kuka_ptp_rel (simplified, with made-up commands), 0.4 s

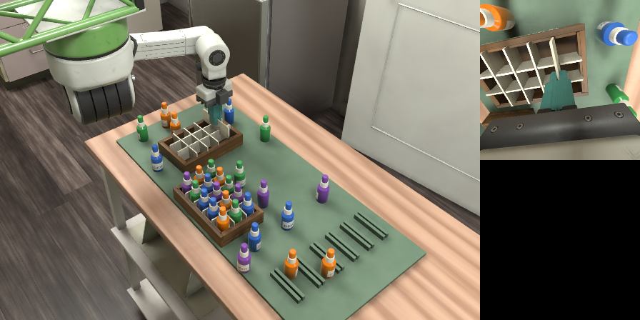R joints -80 71 97 95 -70 -86 70, 732 210 95, 0 0 -100, 100 4 0, 2. Torso joints 605. Base. Camera 63 -747 992, 46 58 -67, 78 -62 0

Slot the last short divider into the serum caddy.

PTP_REL {A1 0.14, A2 -2.01, A3 1.45, A4 -1.86, A5 1.99, A6 1.79, A7 0.89}
GRIP(0.1)
